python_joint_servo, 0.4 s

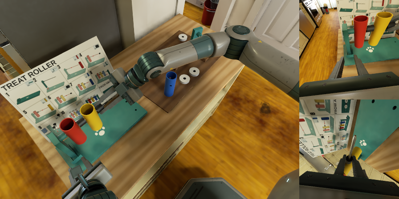R joints 85 21 -86 91 -105 41 153, 725 125 1040, 37 69 -62, -87 1 -50, 24. L joints 27 39 -16 133 -151 97 36, 627 314 988, 74 -1 -67, -1 -100 0, 40. Torso joints 716. Base. Camera 358 244 1623, 37 -40 -84, -73 -68 0
right.servo_j([1.479, 0.360, -1.508, 1.588, -1.827, 0.711, 2.666])
right.gripper.move(0.024)
left.servo_j([0.479, 0.687, -0.285, 2.320, -2.640, 1.689, 0.632])
left.gripper.move(0.040)
torso.move(0.716)
base.move(0.000, 0.000, 0.000)

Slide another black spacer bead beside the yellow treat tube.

right.servo_j([1.479, 0.363, -1.508, 1.588, -1.823, 0.711, 2.661])
right.gripper.move(0.039)
